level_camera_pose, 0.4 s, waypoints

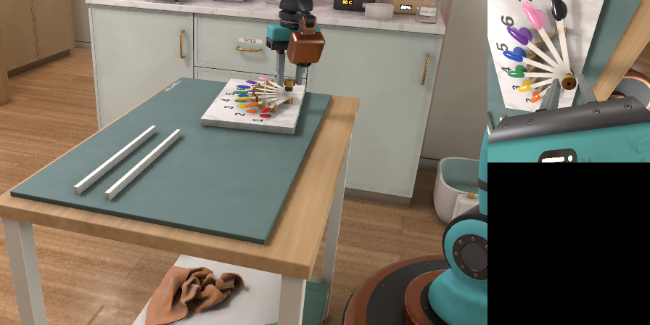R 118 333 1182, -1 100 0, 97 1 25, 34. Camera 1138, 2 42 91, 100 -4 0
R530583546499600500597501525034

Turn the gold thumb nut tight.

R529583546500600500596501527029
